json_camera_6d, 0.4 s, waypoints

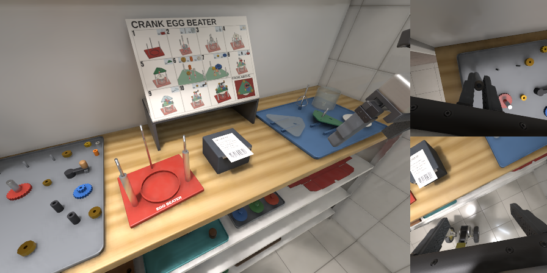R 292 -3 317, -6 55 83, 98 -12 15, 110. L -629 3 448, -2 57 82, 100 -3 4, 14. Base. Camera 416, 0 -80 -60
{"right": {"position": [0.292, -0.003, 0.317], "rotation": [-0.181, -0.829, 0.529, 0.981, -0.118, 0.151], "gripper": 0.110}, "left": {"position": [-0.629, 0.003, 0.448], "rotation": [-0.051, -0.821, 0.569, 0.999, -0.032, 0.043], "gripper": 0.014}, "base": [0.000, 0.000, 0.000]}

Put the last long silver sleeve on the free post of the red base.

{"right": {"position": [0.293, -0.003, 0.317], "rotation": [-0.181, -0.829, 0.529, 0.981, -0.118, 0.151], "gripper": 0.110}, "left": {"position": [-0.486, -0.035, 0.421], "rotation": [-0.040, -0.822, 0.568, 0.999, -0.025, 0.034], "gripper": 0.000}, "base": [0.000, 0.000, 0.000]}
